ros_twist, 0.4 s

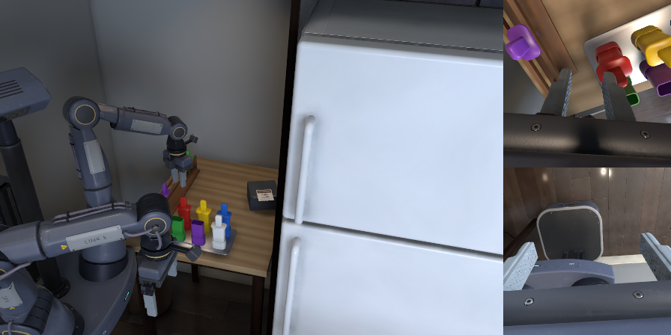R 418 -156 331, 0 0 -100, 0 -100 0, 110. L 221 456 193, 0 0 -100, 87 -49 0, 32. Base. Camera 743 -785 1114, -17 82 -54, 98 22 3

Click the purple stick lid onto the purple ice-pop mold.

right_twist: {linear: {x: 0.000, y: 0.000, z: 0.000}, angular: {x: 0.00, y: 0.00, z: 0.00}}
right_gripper: {position: 0.110}
left_twist: {linear: {x: -0.169, y: 0.102, z: -0.064}, angular: {x: -0.01, y: -0.01, z: 1.00}}
left_gripper: {position: 0.032}
cmd_vel: {linear: {x: 0.000, y: 0.000}, angular: {z: 0.000}}
